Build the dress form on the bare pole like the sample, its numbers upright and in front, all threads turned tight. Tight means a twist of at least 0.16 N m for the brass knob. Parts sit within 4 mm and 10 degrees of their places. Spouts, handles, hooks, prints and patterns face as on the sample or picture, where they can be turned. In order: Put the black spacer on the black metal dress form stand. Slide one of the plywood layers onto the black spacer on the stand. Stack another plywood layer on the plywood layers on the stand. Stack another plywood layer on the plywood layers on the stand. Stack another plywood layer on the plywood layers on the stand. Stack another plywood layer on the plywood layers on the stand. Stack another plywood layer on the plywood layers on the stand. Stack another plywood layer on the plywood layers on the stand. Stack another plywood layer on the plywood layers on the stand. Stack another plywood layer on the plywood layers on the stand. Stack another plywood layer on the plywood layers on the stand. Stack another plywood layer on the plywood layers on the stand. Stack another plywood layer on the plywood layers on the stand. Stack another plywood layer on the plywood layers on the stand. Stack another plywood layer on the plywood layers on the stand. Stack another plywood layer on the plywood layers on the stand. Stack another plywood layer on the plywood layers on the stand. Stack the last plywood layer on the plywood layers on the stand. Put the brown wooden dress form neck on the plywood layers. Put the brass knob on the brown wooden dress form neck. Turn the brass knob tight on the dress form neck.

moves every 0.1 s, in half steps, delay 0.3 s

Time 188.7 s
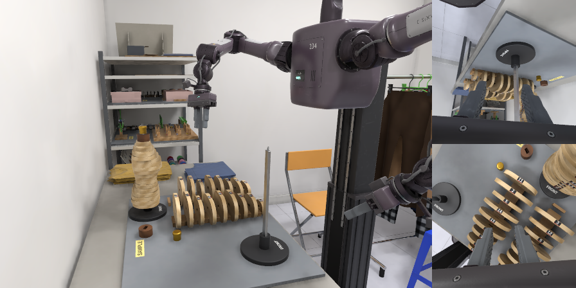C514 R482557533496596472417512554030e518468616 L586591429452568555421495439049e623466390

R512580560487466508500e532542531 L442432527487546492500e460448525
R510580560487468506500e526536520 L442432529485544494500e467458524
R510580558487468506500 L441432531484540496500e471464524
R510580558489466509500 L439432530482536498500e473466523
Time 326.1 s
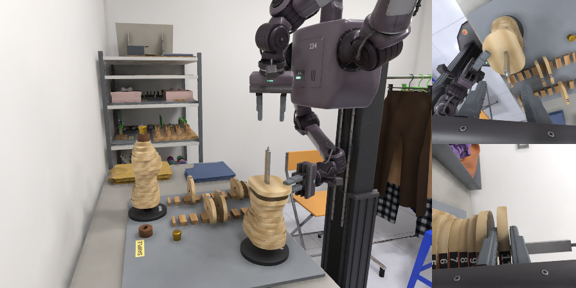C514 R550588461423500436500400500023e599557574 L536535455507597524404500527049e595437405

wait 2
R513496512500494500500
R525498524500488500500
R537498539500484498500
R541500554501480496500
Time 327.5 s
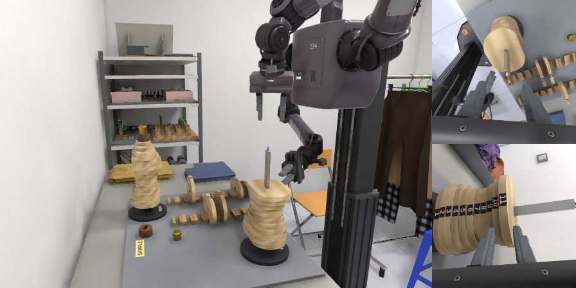C514 R551592488441521422478403490025e584547610 L536535455507597524404500527049e595437405

R448518584510496469500
R443518579510498471500
R439518577512498469500
R438518572512500469500
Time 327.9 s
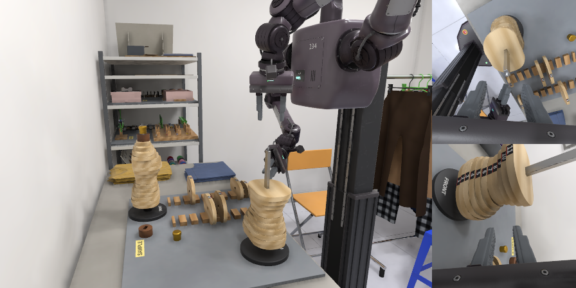C514 R541595508453541422457412480025e570531628 L536535455506597524404500527049e595437405

R436518570512502469500
R432518568512502469500
R427516565512504469500
R423518562512506471500
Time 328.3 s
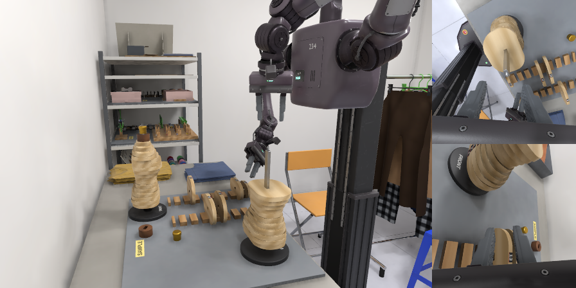C514 R528600525465557425438426473025e557513636 L536535455507597523404500527049e595437405

R422518558512506471500
R420518556512506469500
R418518556512508469500
R420518556514508470500
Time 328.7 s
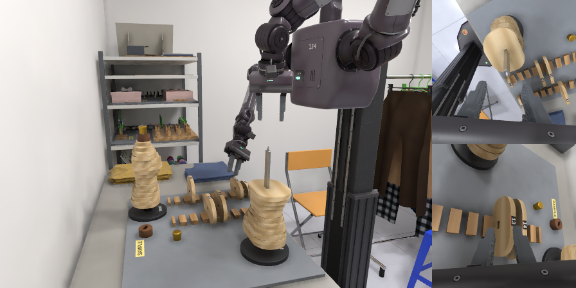C514 R511604540478570432423445469025e550503637 L536535455507597523404500527049e595437405

R420518554514506470500
R420516554514506472500
R422516554514508472500
R426516553514508472500
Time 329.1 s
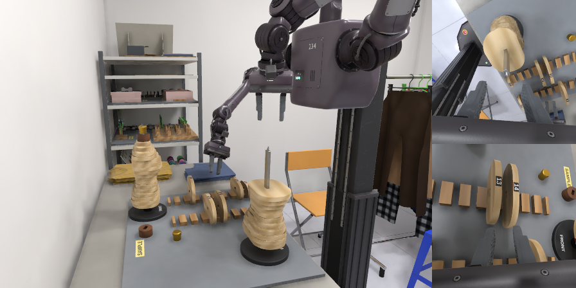C514 R492608552492579440410468470025e546509634 L536535455507597523404500527049e595437405

R435512548513506478500
R446508541514504484500
R472506527511502491500
R494502511504500497500
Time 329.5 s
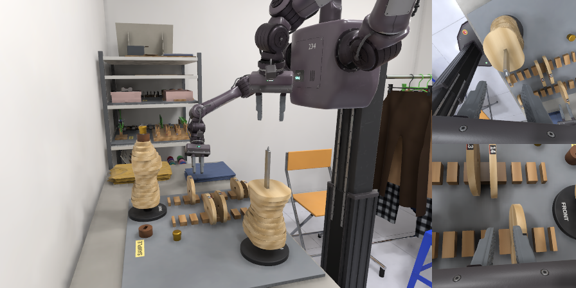C514 R474612565506585447404491474025e533519622 L536535456507597523404500527049e596437405

hold
hold
hold
R502498498
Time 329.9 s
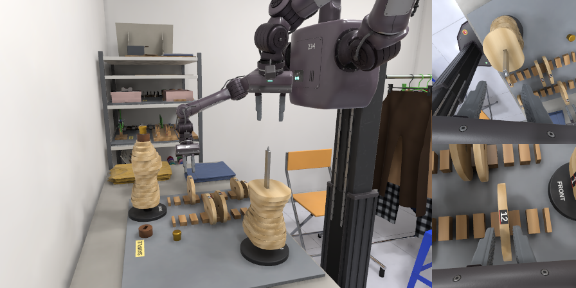C514 R466613570513587452403501475025e524521613 L536535455507597523404500527049e596437405

R502502498
R502508498
R504520499
R504532497
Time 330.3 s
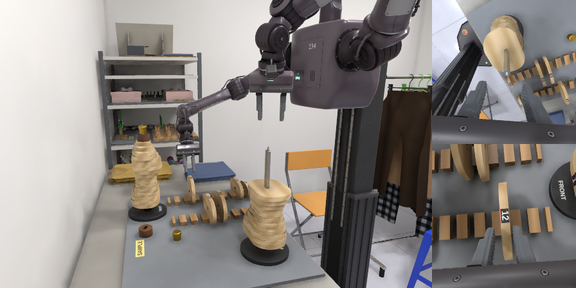C514 R466613571513587453403501475025e523521613 L536535456507597523404500527049e596437405

R504536497
R502528498
R502514498
R502504498
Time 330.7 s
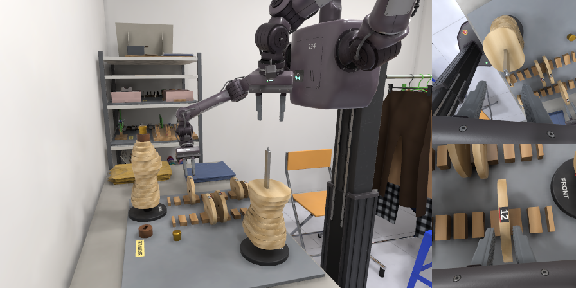C514 R466618570513587453403501475025e522522610 L536535456507597523404500527049e596437405

hold
hold
R504498499502500500475
hold
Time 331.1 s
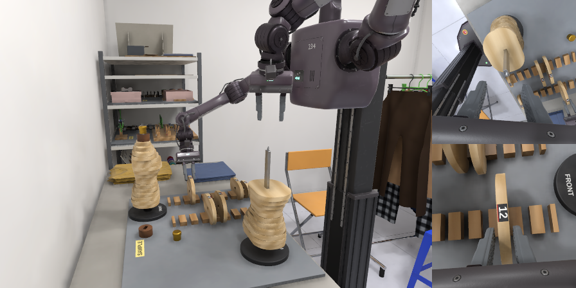C514 R466623570513587453403501475025e521524607 L536535455507597523404500527049e596437405

hold
hold
hold
hold
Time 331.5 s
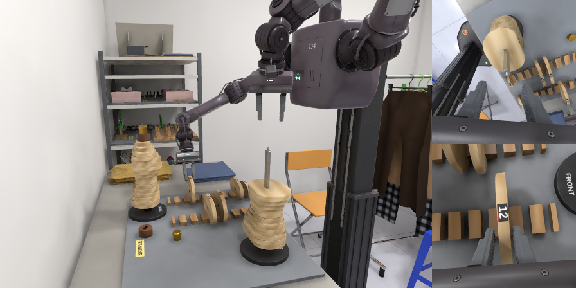C514 R466623570513587453403501475019e521524607 L536535456507597523404500527049e596437405

hold
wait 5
R504482499
R504462497
R505436495498500500500
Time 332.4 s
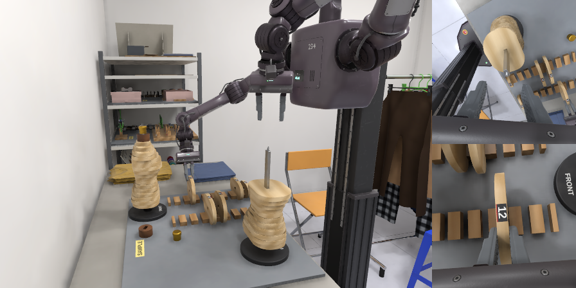C514 R466623570513587453403501475015e521524607 L536535455507597523404500527049e596437405

R507416491498500502500
R513412480497500508500
R519420466494498511500
R525436451492498517500
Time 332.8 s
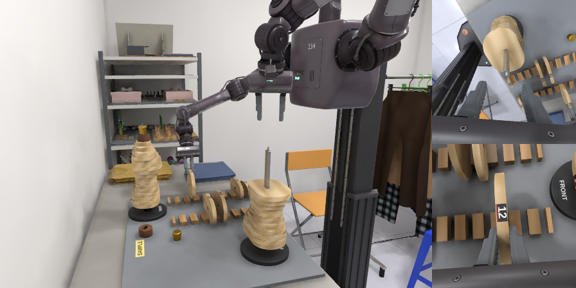C514 R466613570513587453403501475015e523521612 L536535456507597523404500527049e596437405

R531450435491496525500e541474544
R539462422488496529500e541472542
R543468417486496532500
R546470415486496532500
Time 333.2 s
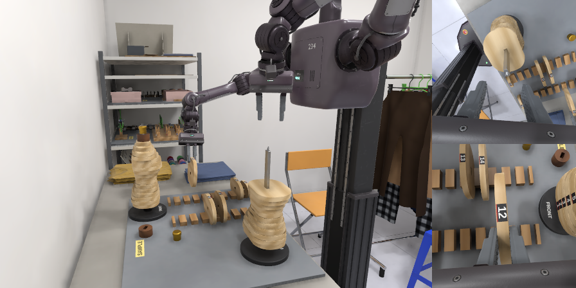C514 R470598561503587450404489474015e531515623 L536535456507597523404500527049e596437405

R546466415485496534500
R548464416485496534500
R549464418486498532500
R549460422486498532500
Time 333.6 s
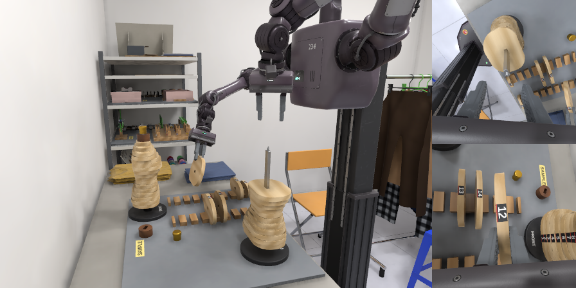C514 R479591543484580442411463474015e540509632 L536535456507597523404500527049e596437405

R551456422484498532500
R552454424484500532500
R554450426482500532500
R556446427482500532500
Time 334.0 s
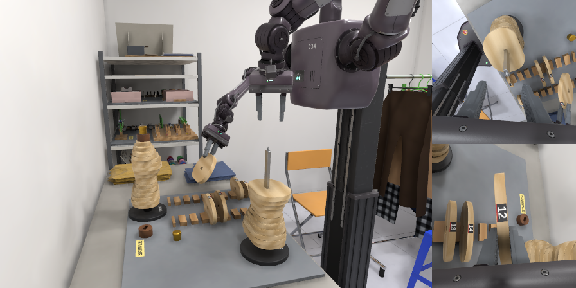C514 R489582525466567434424440477015e545508634 L536535455507597523404500527049e596437405

R558444429482502532500
R560442431480502532500
R559438433480502532500
R559438435480504532500
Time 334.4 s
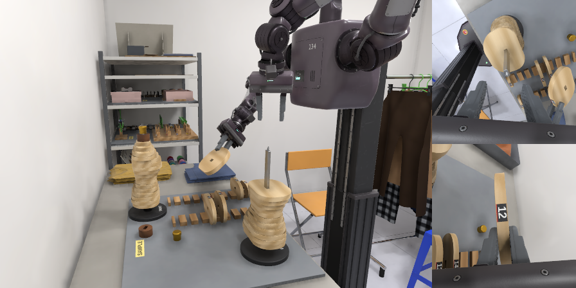C514 R501572509452548427441421487015e549515633 L536535455507597523404500527049e596437405

R563440438482504530500
R566450440486504530500
R570460443492506531500
R578472448498508530500
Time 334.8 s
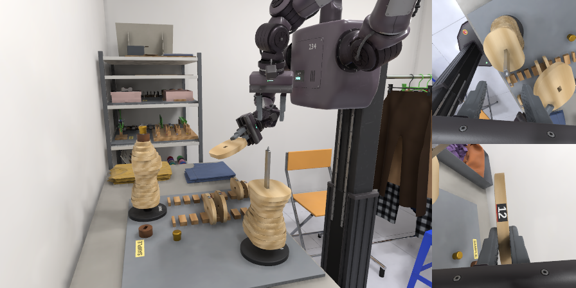C514 R514559494442525423460408501015e559533625 L536535455507597523404500527049e596437405

R583484453502508531500
R584496459506510529500
R579504466509510525500
R560504476508508517500e538514457
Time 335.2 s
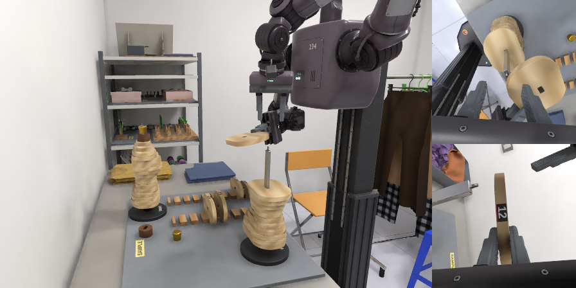C514 R530551482434508425482402506015e574549610 L536535455507597524404500527049e595437405

R538502487507506511500
R517500496
hold
hold
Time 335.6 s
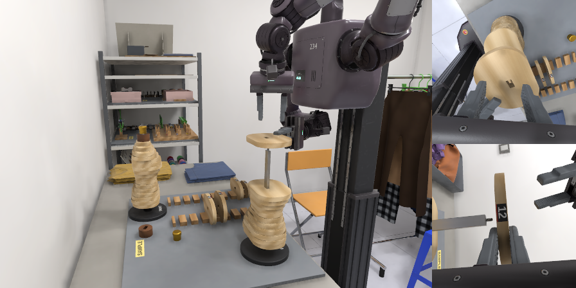C514 R545552474428501431498400501015e587554598 L536535455506597524404500527049e595437405

hold
hold
hold
R501500504
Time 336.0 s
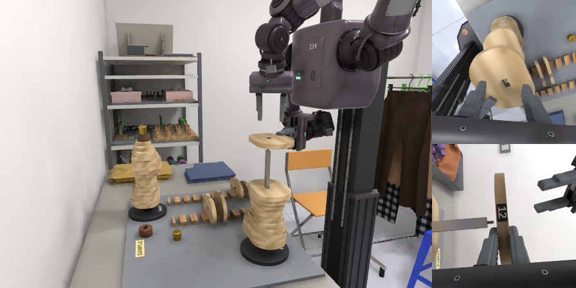C514 R546552474428501431499400499015e588554596 L536535455507597524404500527049e595437405

R499502506
hold
hold
hold
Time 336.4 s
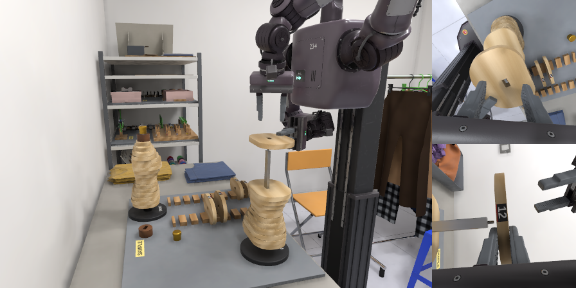C514 R546552474428501431499400499015e588554596 L536535455506597524404500527049e595437405

R502502502
R502508502
R503516504
R503522506
R501524504
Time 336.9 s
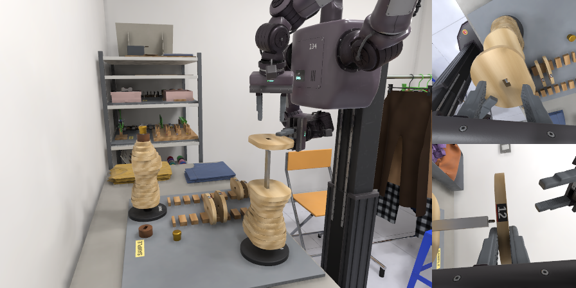C514 R546553474428501431499400499015e588554597 L536535455507597524404500527049e595437405

R502530502
R502548502
R504568503
R502586502
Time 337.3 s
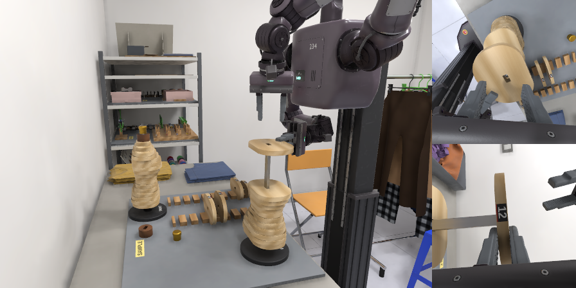C514 R546558475428501431499400500015e588554597 L536535455507597524404500527049e595437405

R502592502
R502574502
R502546502500500500510
R503522504
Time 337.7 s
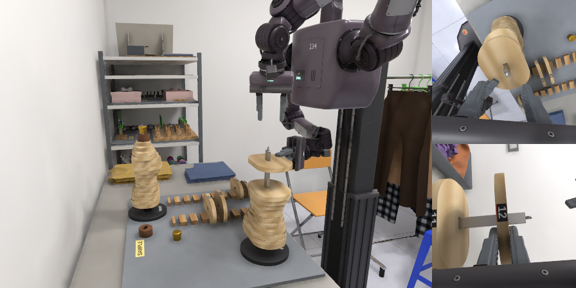C514 R546572475428500431500400500015e588555595 L536535455507597524404500527049e595437405

hold
hold
hold
hold
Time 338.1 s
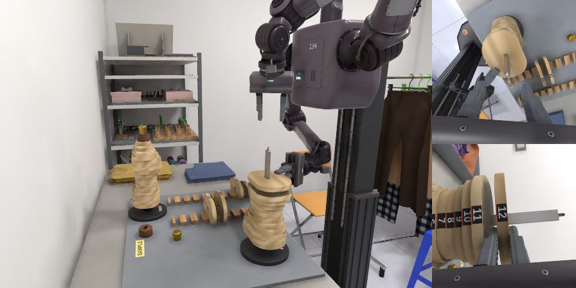C514 R546584475428500431500400500020e589556592 L536535455507597524404500527049e595437405

R513498512500498500500
R523498525500496500500
R531500538500494498500
R530504548501494494500
R503514553502494484500
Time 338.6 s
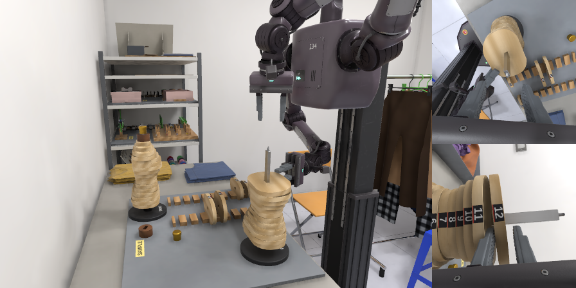C514 R547584475428501430499400499025e589555593 L536535455507597524404500527049e595437405

R471522551506494473500
R451528548508496467500
R445530547508496467500
R445530547508496467500
